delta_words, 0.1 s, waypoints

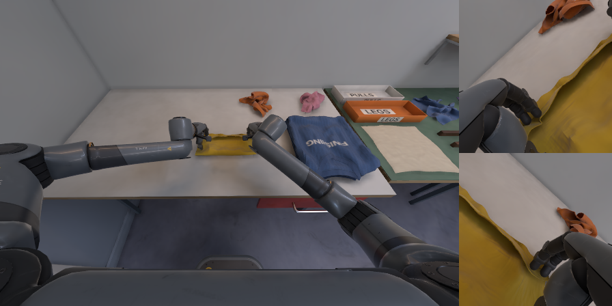R 108 540 500, -1 100 7, -14 -7 99, 59, tips 17 7 123, 27 82 124, 6 83 125, -16 81 121. L -124 537 495, 2 100 8, -14 8 -99, 52, tips 17 -12 124, 27 -81 125, 6 -82 125, -16 -81 121. Base. Head 0 52. Camera 1359, 0 78 62, 100 0 0

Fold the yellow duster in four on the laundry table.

R left 1 down 1 away 3 tipaway 0 open 3t500498500i501501500m500500500r500501500 L away 3 ccw 1 open 2t500501500i500499500m500498500r500499500 B500500500 E501500
